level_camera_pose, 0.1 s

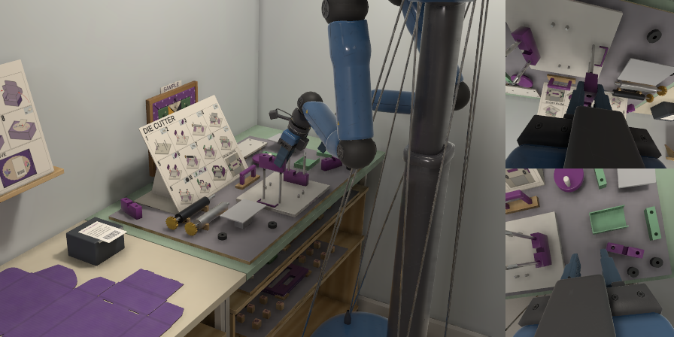R 267 875 2247, -43 87 25, 51 0 86, 38. L 100 827 1991, -35 91 21, -52 0 -86, 21. Base. Camera 1001, 0 39 92, 100 -1 0
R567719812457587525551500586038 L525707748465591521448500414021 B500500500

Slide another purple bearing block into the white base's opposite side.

L525708748464591521448500414000
